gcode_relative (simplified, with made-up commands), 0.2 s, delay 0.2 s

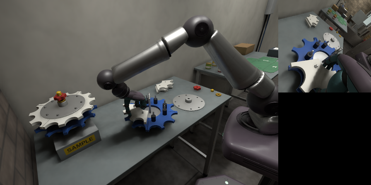R 523 192 957, 0 -1 -100, -29 -96 1, 57, tips 14 12 124, 24 84 126, 6 84 125, -10 43 56, -22 42 51. Base. Camera 128 619 1374, 57 -67 -48, -79 -61 -8

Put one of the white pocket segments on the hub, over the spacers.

G91 G1 X0.4 Y0.5 Z0.2 A0.0 B0.0 C0.0 S64.7
M100 (thumb) -0.1 -7.7 0.2
M100 (index) 0.0 6.0 0.0
M100 (middle) 0.0 5.4 0.2
